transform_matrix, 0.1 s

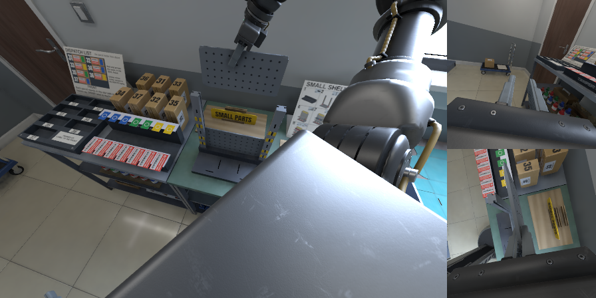R 464 -399 452, 35 24 -91, 57 -82 0, 5. L 348 405 102, 96 29 0, 29 -96 0, 26. Base. Head -41 56. Camera 104 -47 703, 42 -37 -83, -65 -76 0
right matrix: 0.748 0.567 0.345 0.464 0.513 -0.824 0.241 -0.399 0.421 -0.003 -0.907 0.452; gripper: 0.005
left matrix: 0.001 0.286 0.958 0.348 -0.001 -0.958 0.286 0.405 1.000 -0.001 -0.001 0.102; gripper: 0.026
base: 0.000 0.000 0.000
head: -0.714 0.973

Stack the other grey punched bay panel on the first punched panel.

right matrix: 0.749 0.567 0.344 0.433 0.513 -0.824 0.241 -0.365 0.420 -0.004 -0.908 0.487; gripper: 0.000
left matrix: 0.001 0.285 0.958 0.348 0.000 -0.958 0.285 0.406 1.000 -0.001 -0.001 0.101
